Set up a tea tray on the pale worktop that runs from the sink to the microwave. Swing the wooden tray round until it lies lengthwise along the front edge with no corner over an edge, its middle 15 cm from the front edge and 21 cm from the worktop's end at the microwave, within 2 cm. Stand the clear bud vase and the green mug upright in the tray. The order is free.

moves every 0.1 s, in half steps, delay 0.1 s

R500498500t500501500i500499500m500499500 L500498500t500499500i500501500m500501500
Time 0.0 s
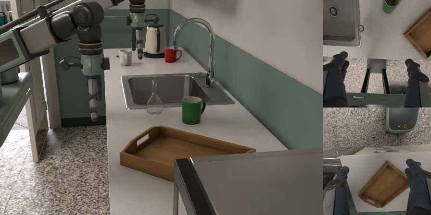C521 R454585481500600500484500599126t500425646i512574647m488574647e433533489 L478571591500600500516500401126t500575645i512426647m488426647e455520594

R507502501500502500500t500512500i500488500m500488500 L502504495500498500500t500488500i500512500m500512500
R518508501500506500500 L505512482498492501500t500488500i500512500m500512500
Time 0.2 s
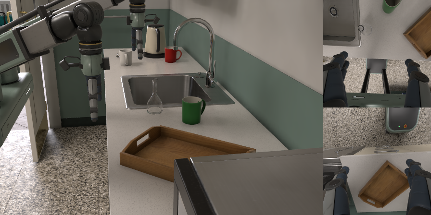C521 R454585481500600500484500599126t500426646i512572647m488572647e433533489 L478571591500600500516500401126t500574646i512427647m488427647e455520594

R538518503500510500500t500510499i500490499m500490499 L512528462496488502500t500490500i500511500m500511500
R562530501500516500500t500507499i500490499m500490499 L518542437496482500500t500493500i500511500m500511500
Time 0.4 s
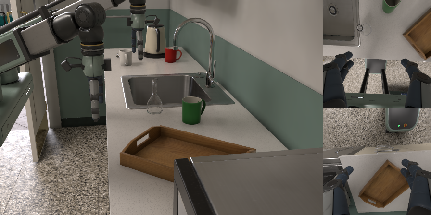C521 R456586481500600500486500599109t500436646i512562647m488562647e434534489 L478572590500600500518500402109t500564646i512437647m488437647e456520593

R581540501500520500500t500506500i500489500m500489500 L525558419496478500500t500494500i500511500m500511500
R596550499500524500500t500506500i500488500m500488500 L528566406494474501500t500494500i500511500m500511500
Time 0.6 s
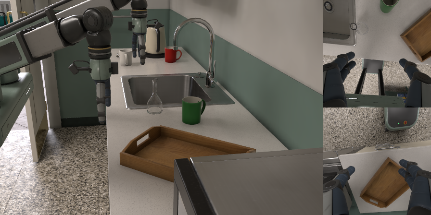C521 R462589481500600500491500600099t500440645i512556646m488556646e438535489 L480576584500600498524498403099t500560646i512444647m488444647e457523590

R601554501499526498500t500506500i500488500m500488500 L529572402492472501500t500494500i500511500m500511500
R604558502499528498500t500507500i500488500m500488500 L529576402492470501500t500493500i500511500m500511500
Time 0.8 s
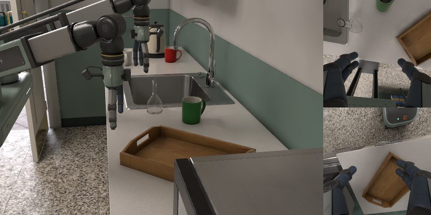C521 R470593481499600500499500600088t500444646i512549647m488549647e446539489 L483582575499600497531497405089t500556646i512450647m488450647e459528584

R601562501499532498500t500508500i500488500m500488500 L529578402492466501500t500492500i500511500m500511500
R599564502500534500500t500509500i500488500m500488500 L529578404492464501500t500491500i500512500m500512500
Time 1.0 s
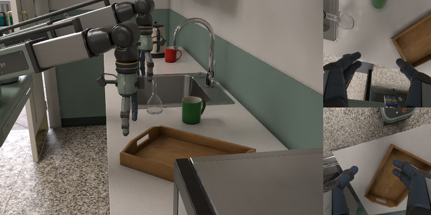C521 R479599481500600500507500600077t500448646i512542647m488542647e454542488 L485589566499600494540495409078t500552646i512457647m488457647e462534577

R590566501500538500500t500509500i500495500m500495500 L528578406491462500500t500491500i500511500m500511500
R581566501499540498500t500509500i500495500m500495500 L524580412489460500500t500491500i500505500m500505500
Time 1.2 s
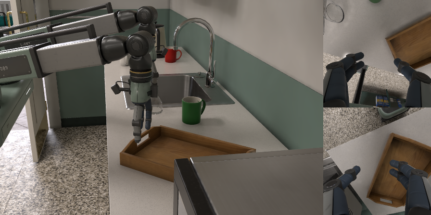C521 R488604481499600500518500598065t500454646i512535647m488535647e463547488 L488596558499600492550493414065t500547646i512464647m488464647e464540571

R564564502499540498500t500509500i500496500m500496500 L520578423489458500500t500491500i500504500m500504500
R549560502499540498500t500504500i500499500m500499500 L518572433490456502500t500489500
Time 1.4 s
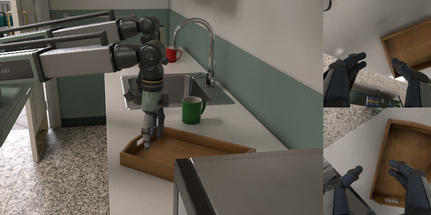C521 R495611481499600500530500595058t500459646i512533647m488533647e470552488 L491604550500599489560491421056t500541646i512467647m488467647e466546565

R531550501499536498500t500509499i500491499m500491499 L515564450490456502500t500496499i500506499m500506499
R516540502499530498500t500505500i500498500m500498500 L512558462489456500500t500486496i500513497m500513497
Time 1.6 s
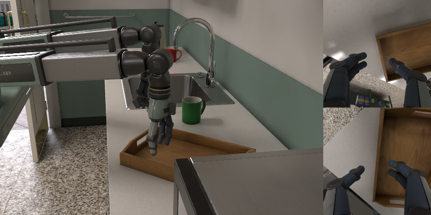C521 R499615481499600500539500592053t500462646i512532647m488532647e475557488 L492609545501599487568490428051t500537646i512469647m488469647e468552561

R504524500499520498500t500505500 L505550476489462500500t500497500i500499500m500499500
L501538488492468501500i500496501m500496501
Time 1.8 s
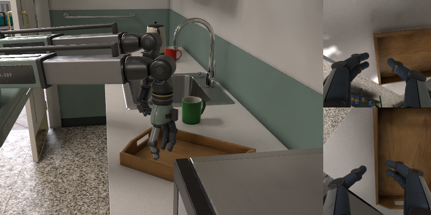C521 R501620481500600500550500587045t500467645i512528646m488528646e477560488 L493615541503599484579488440036t500529644i512476645m488476645e468557559

L500524496494480501500
Ri500501500m500501500
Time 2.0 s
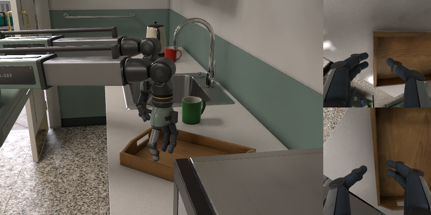C521 R501621481500600500552500586044t500468645i512530647m488530647e477561488 L494619539504598482585487448042t500531646i512471647m488471647e468560559

hold
L499498503
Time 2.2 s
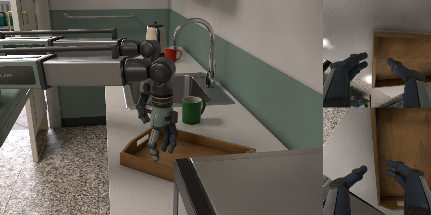C521 R501621481500600500552500586045t500468645i512530647m488530647e477561488 L494620539505598481586486451044t500531646i512470647m488470647e467562560

L499498503500500500500
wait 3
R499496503 L499496503
hold
hold
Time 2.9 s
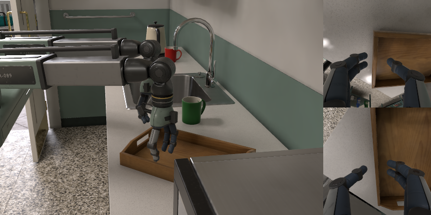C521 R501620481500600500552500586045t500468645i512530647m488530647e477561488 L494620539505598481586486451044t500531646i512470647m488470647e467562560

hold
R498512501t500505500i500495500m500495500 L499512498t500494500i500506500m500506500
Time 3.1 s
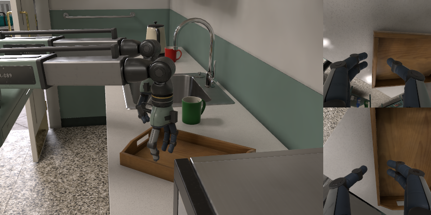C521 R501620481500600500552500586045t500468645i512530647m488530647e477561488 L494620540505598481586486451044t500531646i512470647m488470647e467562560

R498528496 L498528496
R498546495t500505500i500495500m500495500 L498548495t500494500i500506500m500506500
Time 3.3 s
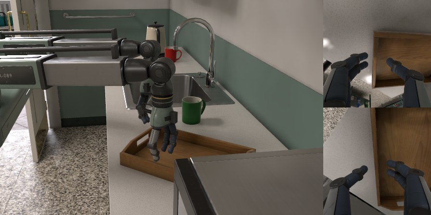C521 R501621481500600500552500586040t500471645i512528647m488528647e477562488 L494621539505598481586486451038t500528646i512473647m488473647e467562560

R499556494t500505500i500495500m500495500 L498556496t500495499i500503499m500503499
R498554496t500505500i500495500m500495500 L499554498t500495500i500505500m500505500
